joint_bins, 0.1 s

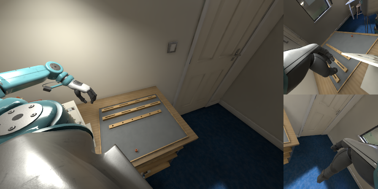R joints 76 52 -58 134 -123 100 -111, 429 -200 308, 0 0 -100, 100 0 0, 96, tips 15 -12 123, 21 106 124, 4 106 125. L joints 94 123 -101 93 130 -73 -81, 191 569 204, -2 -10 -100, -74 67 -5, 24, tips 15 -28 124, 24 -67 126, 6 -66 125. Torso joints 374. Base. Head 43 41. Camera 108 57 618, 55 51 -66, 68 -73 0

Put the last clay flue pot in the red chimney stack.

128 128 128 128 128 128 128 255 128 128 128 128 128 128 128 128 128 128 122 123 139 126 134 127 64 128 128 128 128 128 128 128 128 128 128 128 128 128 128 128
